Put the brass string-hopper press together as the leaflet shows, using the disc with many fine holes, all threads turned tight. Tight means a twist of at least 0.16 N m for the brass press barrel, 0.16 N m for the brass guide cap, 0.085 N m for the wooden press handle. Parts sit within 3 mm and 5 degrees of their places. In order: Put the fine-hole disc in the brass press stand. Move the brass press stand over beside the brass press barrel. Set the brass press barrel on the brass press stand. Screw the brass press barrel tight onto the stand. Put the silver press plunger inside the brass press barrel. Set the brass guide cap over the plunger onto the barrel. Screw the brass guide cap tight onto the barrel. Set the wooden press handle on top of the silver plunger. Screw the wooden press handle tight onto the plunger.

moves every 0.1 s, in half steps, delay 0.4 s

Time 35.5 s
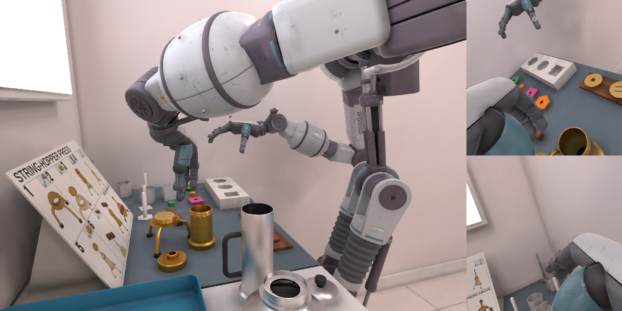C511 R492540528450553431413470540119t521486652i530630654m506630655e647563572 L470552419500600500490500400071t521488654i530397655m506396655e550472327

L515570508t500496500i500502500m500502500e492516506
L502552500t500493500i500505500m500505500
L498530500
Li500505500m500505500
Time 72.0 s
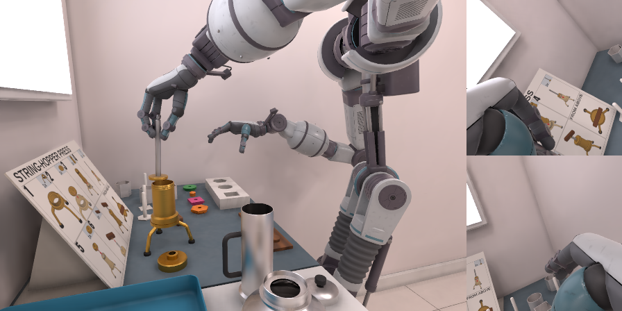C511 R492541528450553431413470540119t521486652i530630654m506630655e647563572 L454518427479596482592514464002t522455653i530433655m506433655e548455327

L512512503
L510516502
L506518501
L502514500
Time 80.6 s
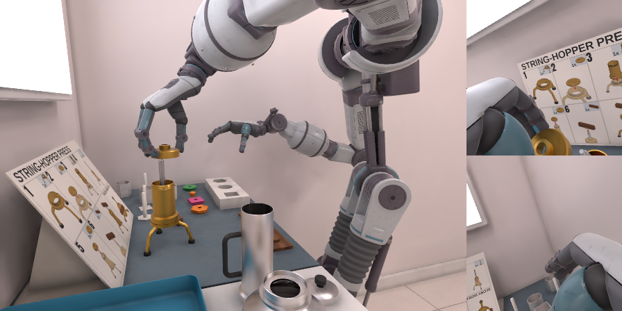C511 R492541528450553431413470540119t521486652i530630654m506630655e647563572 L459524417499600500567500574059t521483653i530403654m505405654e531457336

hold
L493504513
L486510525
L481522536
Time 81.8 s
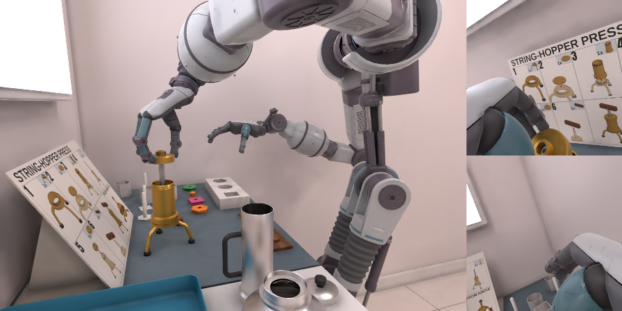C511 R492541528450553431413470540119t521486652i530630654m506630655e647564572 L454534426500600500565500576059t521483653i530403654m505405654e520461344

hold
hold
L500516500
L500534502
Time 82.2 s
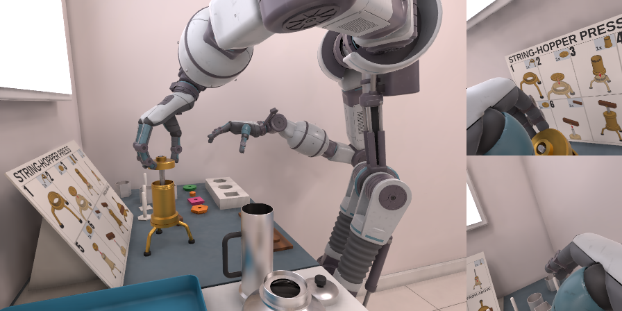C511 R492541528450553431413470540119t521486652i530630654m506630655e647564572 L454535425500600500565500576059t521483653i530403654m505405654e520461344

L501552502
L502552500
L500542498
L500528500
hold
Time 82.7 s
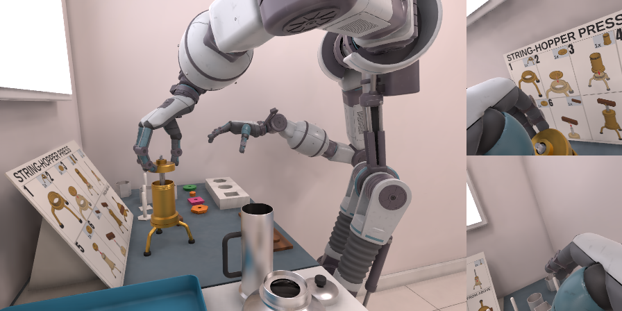C511 R492541528450553431413470540119t521486652i530630654m506630655e647563572 L454539426500600500565500576059t521483653i530403654m505405654e520464344

hold
hold
hold
L500504500500546500500t502477497i500514498m501507499e534484471
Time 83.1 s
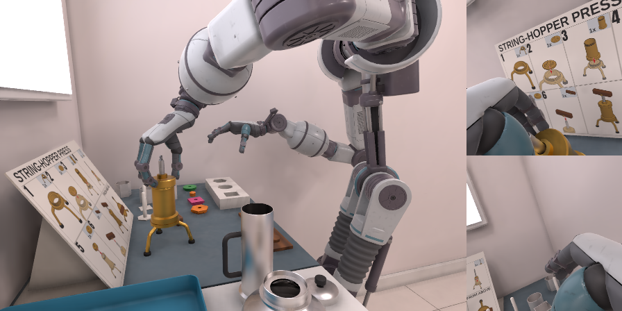C511 R492541528450553431413470540119t521486652i530630654m506630655e647564572 L454547426500600500565500576059t521483653i530403654m505405654e520466345

L498504500500592500500t501492500i500505500m500502500
L499504498500616500500t501500500i500499500m500501500
L499504498500616500500t501500500m500499500e599476434
L499504498502606500500t501500500
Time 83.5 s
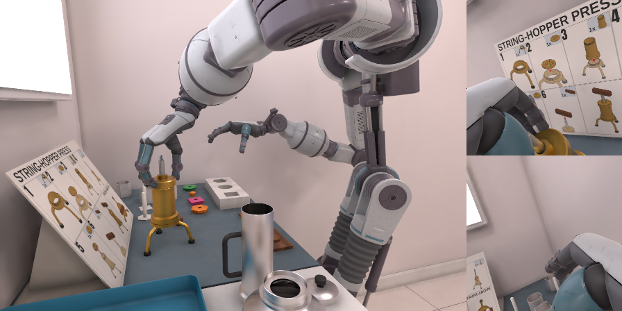C511 R492541528450553431413470540119t521486652i530630654m506630655e647563572 L454547426501600500571499570059t519483653i530403654m505404654e522465343

L498502500504592501500
L498502500504582501500t501498500m501501500
L498500501504574501500t500494500i500503500m501502500e529478482
L498498500504566501500t500489499i500506500m501504499
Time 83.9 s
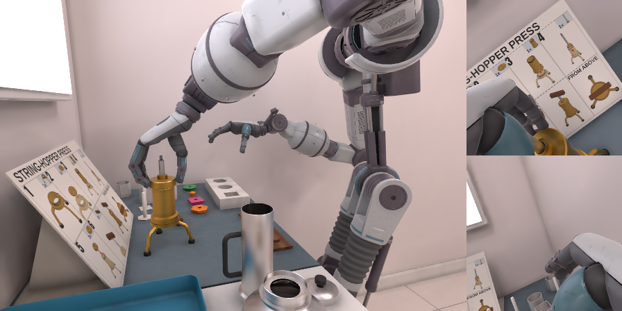C511 R492540528450553431413470540119t521486652i530630654m506630655e647563572 L454547426501600498600499501063t521485653i530401655m505403655e539460331

L498498500502560500500t500486499i500508500m500504499
L498498500502558500500t500489499i500506499
L498498500502558499500t500491499i500505499m500503499
L498498501502558499500t499493499i500504499m500502499
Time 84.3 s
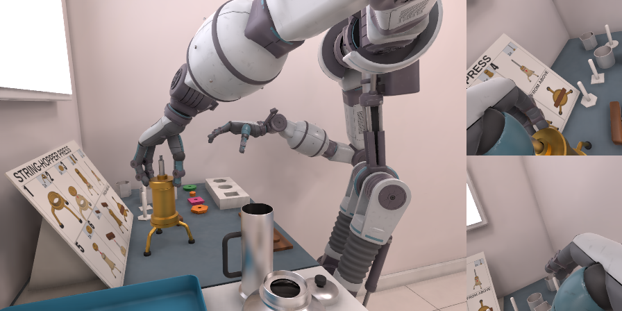C511 R492541528450553431413470540119t521486652i530630654m506630655e647563572 L454548426500600499590499456062t522485653i530401655m506403655e545458328

L498496501500558500500t499495500i500503500
L498496501500558500500
L498496501500564498500m500501500e469516517
L497496503502574499500i500504500e461534523
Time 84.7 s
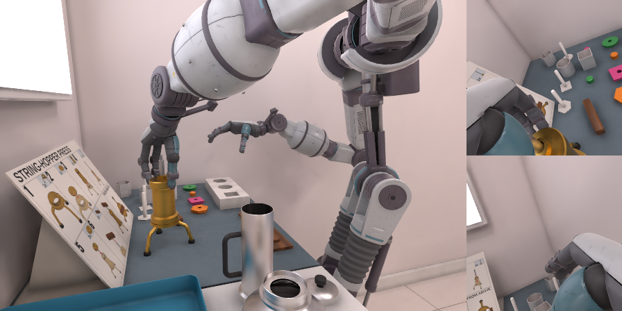C511 R492540528450553431413470540119t521486652i530630654m506630655e647563572 L454548426500600499561499421061t522484653i530401654m506404654e544456328

L497496503502582499500t499493499m500502500
L499498504500596498500
L499496504500610500500
L499496506500618498500t499494500
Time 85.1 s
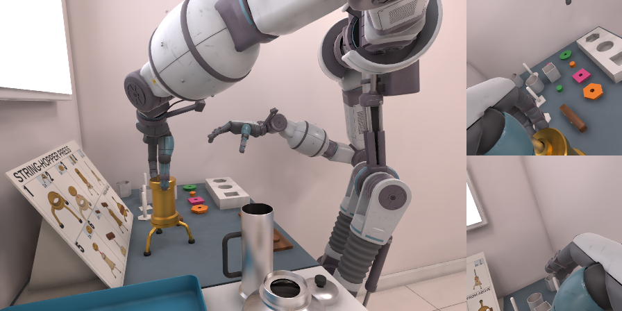C511 R492540528450553431413470540119t521486652i530630654m506630655e647563572 L454548426500600499522499402062t522484654i530401655m506403654e539460331

L501496506499620498500t499495500i500503500e405514578
L499494506497590497500t499498500i500501500m500501500
L499494504496544499500t500499500i500499500m500499500
Lt500500499
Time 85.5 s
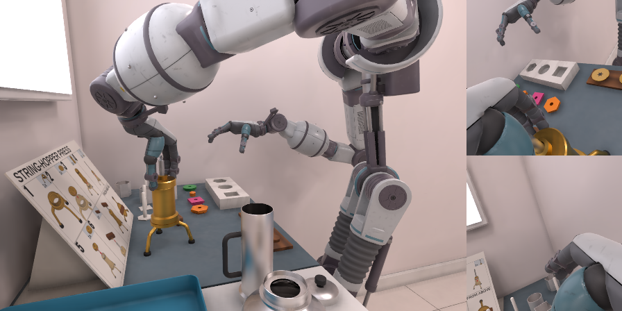C511 R492540528450553432413470540119t521486652i530630654m506630655e647563571 L454548426499600501453500412061t522484653i530401655m506404654e524465341

Lt500501500i500499500m500498500
L502498500500468500500t500501500i500499500m500498500
L498500500500422500500t500502500i500497500m500497500e555492452
L499500496500390500500t500505500i500494500m500493500
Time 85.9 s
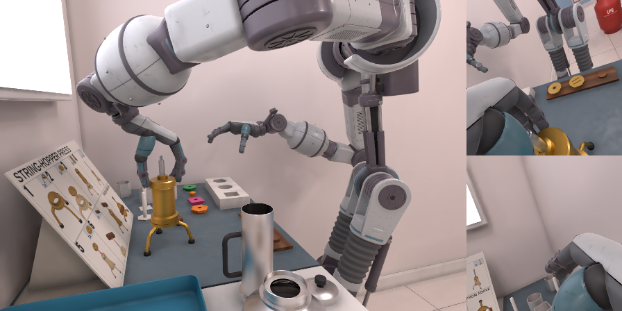C511 R492541528450553431413470540119t521486652i530630654m506630655e647564571 L454548427500600500423500437062t522485654i530400655m506404655e516466348

L501500494502380500500i500496500m500493500
L503500497504390501500t500502500e590482436
L500498498503406503500
L498498500503418503500t500499500
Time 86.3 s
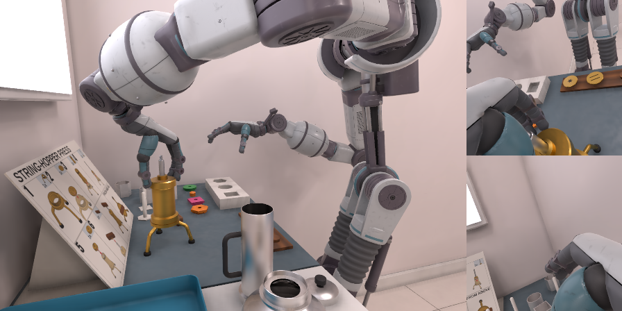C511 R492540528450553431413470540119t521486652i530630654m506630655e647563572 L453547427500600498456499410069t521488653i530397655m505400655e524464342

L498502500501424502500t500499500
L500500498501432502500
L502498499501438502500
L502500499501440502500
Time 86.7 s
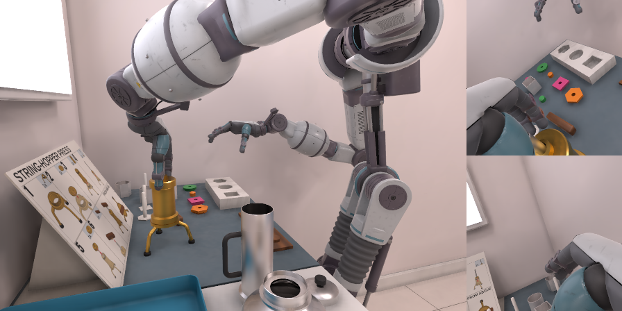C511 R492540528450553431413470540119t521486652i530630654m506630655e647563572 L454547426501600499522499402075t521490653i530395655m505395655e538461332

L500500500501440502500
L500500500500438502500
L500500498500438502500e511518497
L500500498500438502500e506530499
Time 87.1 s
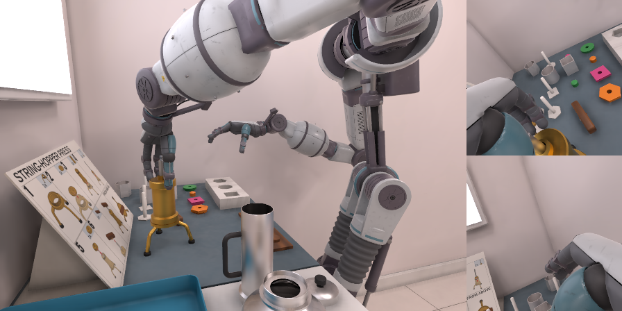C511 R492541528450553431413470540119t521486652i530630654m506630655e647563572 L454547426501600500558499419074t521490653i530395655m505395655e544460329

L502502499500432502500
L500498500500424502500
L500498502500418502500t500499500m500501500
L500500502498406501500t500495500i499504500m500505500
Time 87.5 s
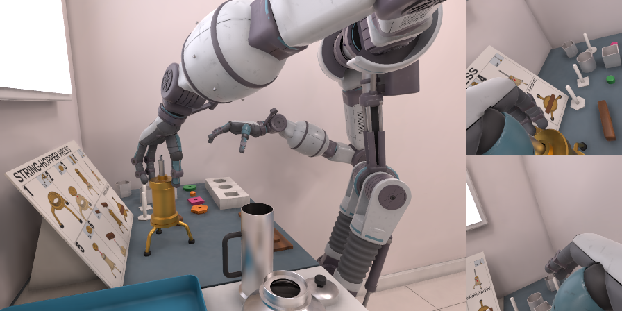C511 R492541528450553431413470540119t521486652i530630654m506630655e647563572 L454547426501600500589499454074t521490653i530395655m505395655e548463327

L501500502498392501500
L501500502496382499500t500495500i500504500m500505500
L501500502496382499500t500496500i500504500m500504500e400552581
L501500502496416499500t501495500m500502500
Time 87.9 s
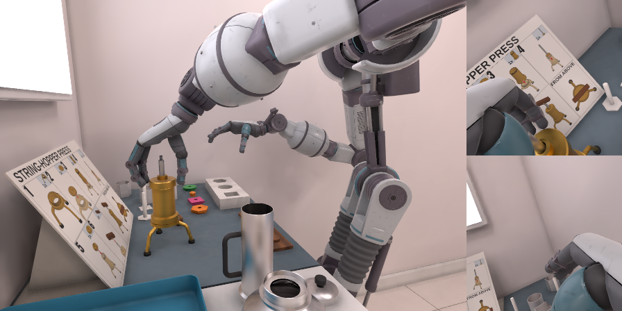C511 R492540528450553431413470540119t521486652i530630654m506630655e647564572 L454547426500600501600499509072t521489653i530396655m505396655e542468331

Lt501484499i500510499m500505499
L502502499496528499500t502475496i500515498m501508498
L501504496496582499500t502478497i500513498m500507498
L499504496498612500500t502480497m500508498
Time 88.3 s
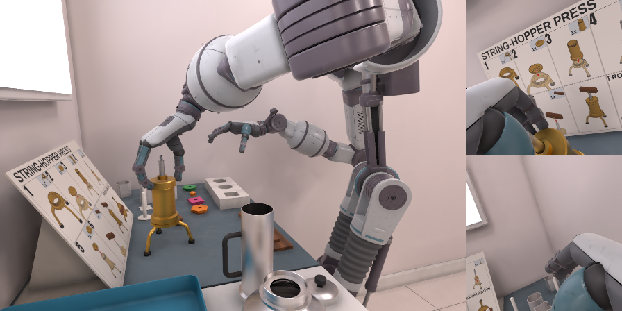C511 R492540528450553431413470540119t521486652i530630654m506630655e647563571 L454547426499600502568499574063t521485653i530400655m505401655e525478343

L499504496500620500500t501485498i499510499m500506499e593444430
L497504495502610500500t500488499i499507499m500504500
L497504495502596500500t500490499i500506499
L497504497502586500500t499491500i500505500m500502500
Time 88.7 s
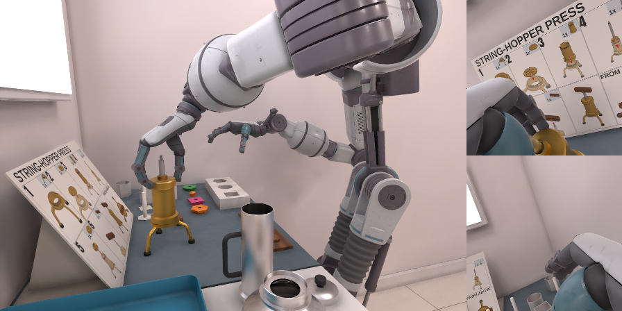C511 R492540528450553431413470540119t521486652i530630654m506630655e647563572 L454547426501600499591500541060t522483653i530402655m505402654e533474336

L497504497502578500500t498492500i500504500e529474482
L497504497504568499500t498493500i500503500
L497502497502564499500m501501500
L496504499502562500500
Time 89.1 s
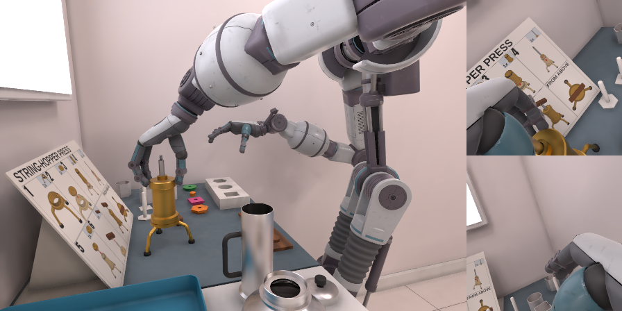C511 R492541528450553431413470540119t521486652i530630654m506630655e647563572 L454547426501600498596499473061t522484653i530402654m505403654e546466328

L496504499502562500500t498492499i500504500
L496502499502562499500t498491499m500502500
L496502499502562499500
L496502501502564499500
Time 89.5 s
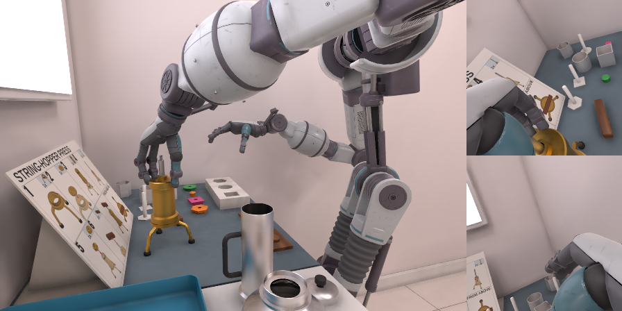C511 R492541528450553431413470540119t521486652i530630654m506630655e647563572 L454547426500600499578499437062t522484653i530402655m506402654e548463327

L495502503500572500500
L495502503500580500500
L497502503500588498500t498492500e441538541
L497502503500602498500t498493500
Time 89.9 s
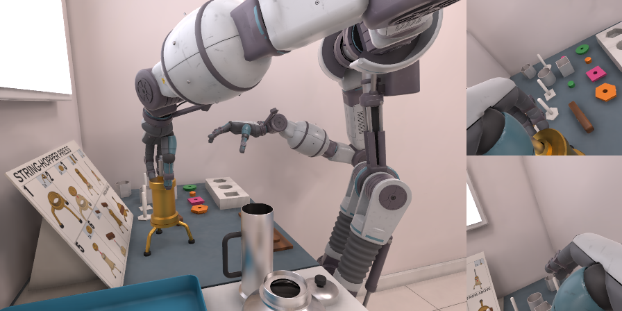C511 R492540528450553431413470540119t521486652i530630654m506630655e647563572 L454548426500600500540500408061t522484653i530401655m506402655e544464329

L497502505500614498500
L498502508500620498500t498493499e403526577
L498500508499608498500t499495500i500502500m500501500e412516573
L499498506499568498500t500499500i500501500
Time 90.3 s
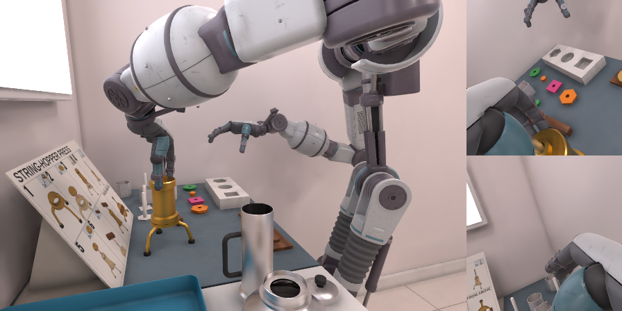C511 R492540528450553431413470540119t521486652i530630654m506630655e647563572 L454548426499600500482500402062t522484654i530402655m506402655e533470336

Lt500500501i500499500m500499500
Lt500501500i500499500m500498500
Li500499500m500497500
Lt500501499i500498500
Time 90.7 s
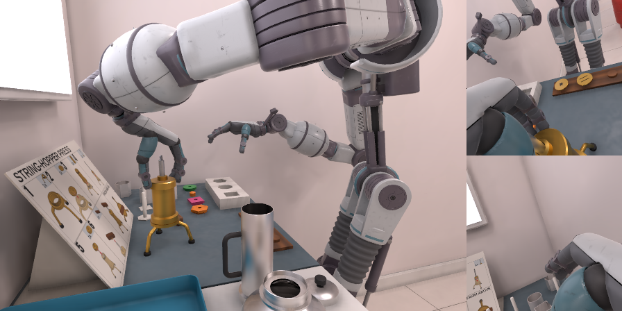C511 R492541528450553431413470540119t521486652i530630654m506630655e647564571 L454548426500600501423500436062t522485654i531402655m506403655e518474348

Lt500503500i500496500m500496500
Lt500505500i500494500m500494500
Lt500503500
Lt500500499i499498500
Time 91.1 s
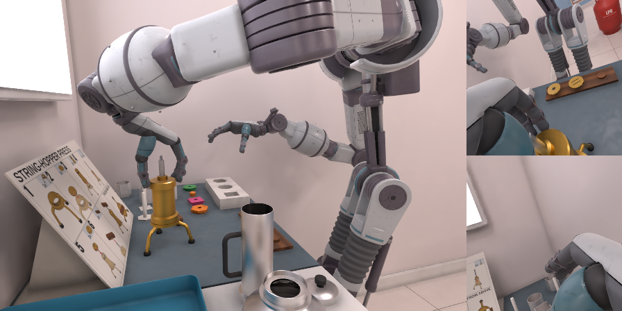C511 R492540528450553431413470540119t521486652i530630654m506630655e647563572 L454548426500600500422500437066t522487654i531400655m506401655e517474349

L500500498500468500500t500499500
L499500496500422500500
L498500491500388500500e585478428
L500500492501380502500e595470424
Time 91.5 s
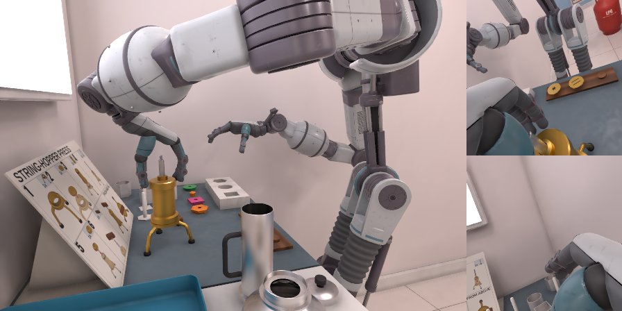C511 R492540528450553431413470540119t521486652i530630654m506630655e647563572 L454548427500600500422500437075t522490653i530395655m506395655e517474349

L501498494501388502500e590468434
L503502497502400500500
L498498500503410503500
L498500500503422503500
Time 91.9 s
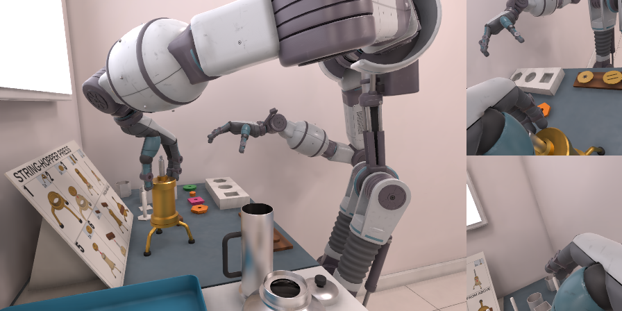C511 R492540528450553431413470540119t521486652i530630654m506630655e647563572 L453547426500600499475499403074t522490654i530395655m506395655e530471338

L502502499501432502500
L502500499501436502500
L502500499501438502500
L502500500501438502500
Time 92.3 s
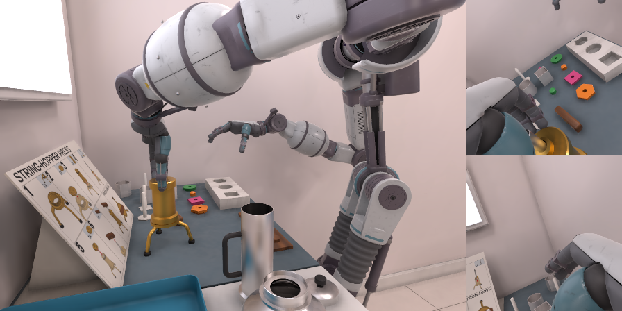C511 R492541528450553431413470540119t521486652i530630654m506630655e647563572 L453548425501600499538499407074t522490654i530395655m506395655e543467330

L502500500500438502500
L500500502500438502500e506518499
L500500502500436502500e501534504
L502502500500428502500
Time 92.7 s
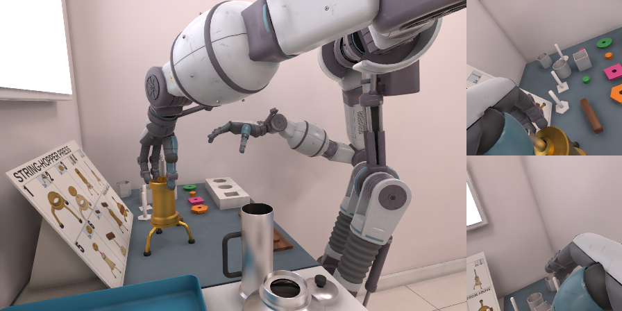C511 R492540528450553431413470540119t521486652i530630654m506630655e647563572 L454548425501600500573499432074t522490654i530395655m506395655e549465327

L500500498500420502500
L500500500498410501500t500498500i500502500m500503500
L500500502498396501500t500496500i500504500m500505500
L503502505498384501500i500504500m500505500
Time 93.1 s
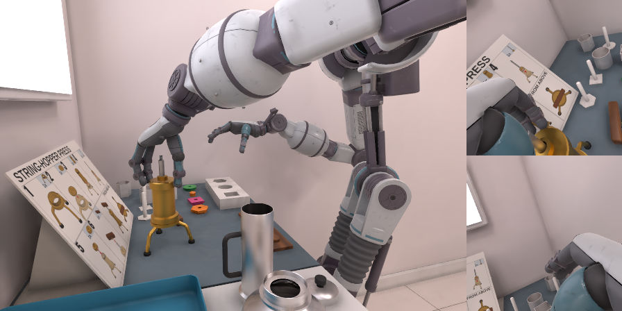C511 R492541528450553431413470540119t521486652i530630654m506630655e647563572 L454548425501600500595499470074t522490654i530395655m506395655e549470328

L501500502498380500500t500496500i500505500m500505500
L503500503496396499500t500501500i501500500m500501500
L501500502494438499500t500493499i500504499m500502499
L500502500494494499500t501482498i500510499m500505499
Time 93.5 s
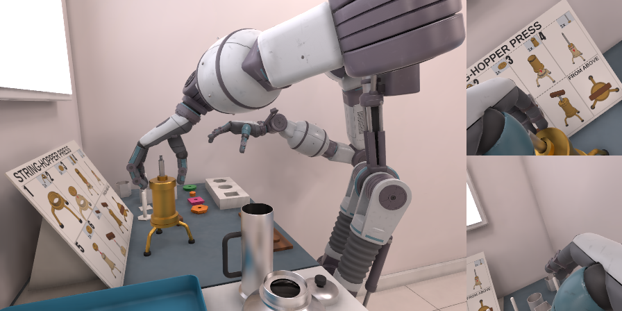C511 R492541528450553431413470540119t521486652i530630654m506630655e647563572 L454548425500600502592500538068t522487654i530398655m506399655e538480335

L499502498496556499500t502471496i499518498m500509498e534462461
L499502496498600500500t502476497i500515499m500507499
L499502494500620500500t502478497m500507499
L499502494502618499500t501483498i500510499m500505499
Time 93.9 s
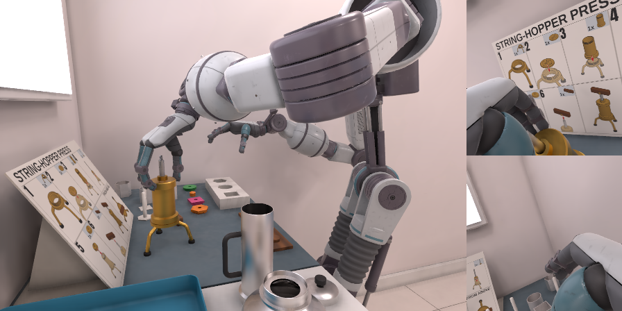C511 R492541529450553431413470540119t521486652i530630654m506630655e647563572 L454548426500600501567500574062t521484653i530402654m506402654e529489344

L497502495502604499500t500488499i499507499m500503500
L497504497502590499500t498492499i499505499m500501500
L499504498502582500500t498494499i499504499e532458477
L499504496504574501500t498495500i500503500m501500500
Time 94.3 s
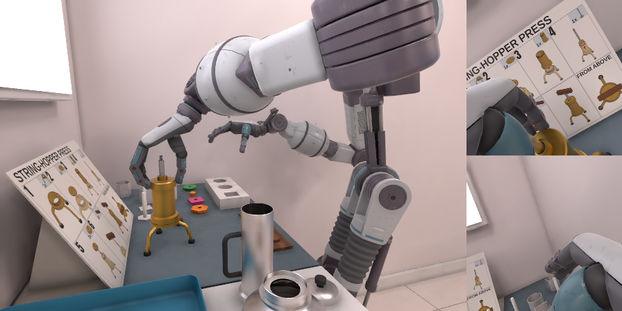C511 R492540528450553431413470540119t521486652i530630654m506630655e647563572 L454548425501600499599500511060t523483653i531402655m506404654e543477332

L499502496502568499500t498496500i500503500
L497502495502564499500
L497502497502564499500t498495500i499505500m500502500
L497502497502564499500t498493500i499506500
